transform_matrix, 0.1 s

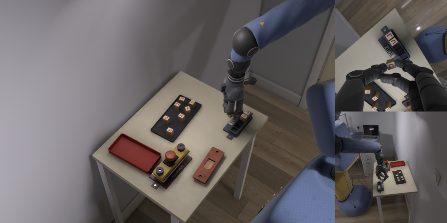R 600 -182 96, 3 2 -100, -94 34 -2, 0, tips 0 -21 177, 15 17 179, -15 -14 155. Camera -121 514 1294, 55 -32 -77, -53 -85 -3
matrix: -0.344 -0.939 0.026 0.600 -0.939 0.345 0.021 -0.182 -0.029 -0.017 -0.999 0.096; gripper: 0.000; thumb: 0.000 -0.021 0.177; index: 0.015 0.017 0.179; middle: -0.015 -0.014 0.155

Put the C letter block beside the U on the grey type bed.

matrix: -0.133 -0.991 0.010 0.572 -0.991 0.133 0.020 -0.208 -0.021 -0.007 -1.000 0.091; thumb: 0.000 -0.015 0.175; index: 0.015 0.012 0.177; middle: -0.015 -0.015 0.153
